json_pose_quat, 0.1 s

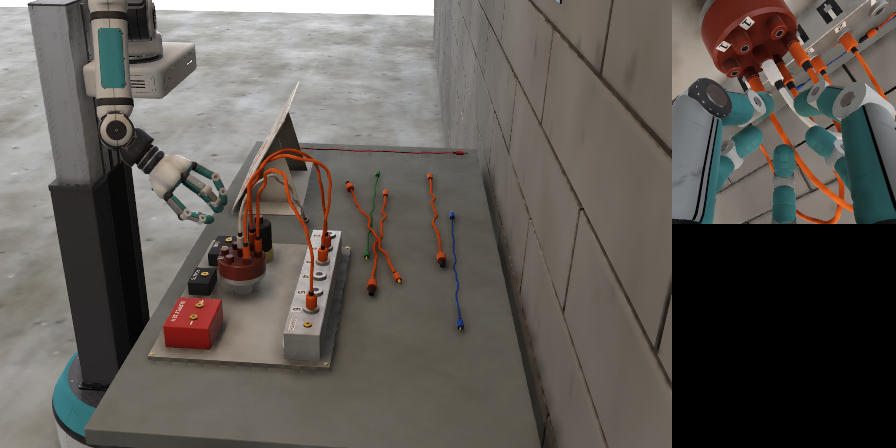R 376 -481 191, 76 -1 -65, 65 -6 76, 35, tips 0 -25 146, 24 -8 147, 15 20 146, -15 21 146, -24 -8 147. Base. Camera 771 -1884 832, -9 90 -42, 100 10 0
{"arm": {"position": [0.376, -0.481, 0.191], "rotation": [0.288, 0.662, 0.622, 0.303], "gripper": 0.035, "thumb": [0.000, -0.025, 0.146], "index": [0.024, -0.008, 0.147], "middle": [0.015, 0.020, 0.146], "ring": [-0.015, 0.021, 0.146], "little": [-0.024, -0.008, 0.147]}, "base": [0.000, 0.000, 0.000]}

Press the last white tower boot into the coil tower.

{"arm": {"position": [0.377, -0.468, 0.228], "rotation": [0.249, 0.704, 0.583, 0.320], "thumb": [0.000, -0.026, 0.147], "middle": [0.015, 0.021, 0.147]}}
